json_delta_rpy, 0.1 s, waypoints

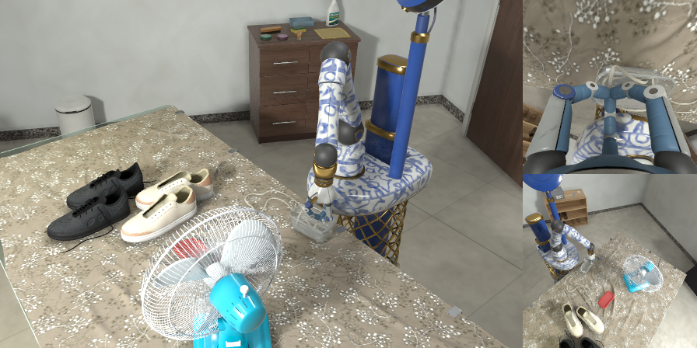R 347 178 99, -2 -1 -100, -21 -98 1, 0, tips 0 -8 134, 6 4 134, -7 5 134. Camera 1307 1118 1154, -50 -67 -55, -80 60 0

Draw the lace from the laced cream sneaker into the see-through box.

{"arm": {"position": {"x": 3.6, "y": 5.2, "z": -6.2}, "rotation": {"roll": 0.3, "pitch": -0.2, "yaw": -4.9}, "thumb": {"thumb_x": 0.0, "thumb_y": 8.1, "thumb_z": -6.2}, "index": {"index_x": -10.6, "index_y": -6.9, "index_z": -8.5}, "middle": {"middle_x": 9.6, "middle_y": -6.4, "middle_z": -8.1}}}
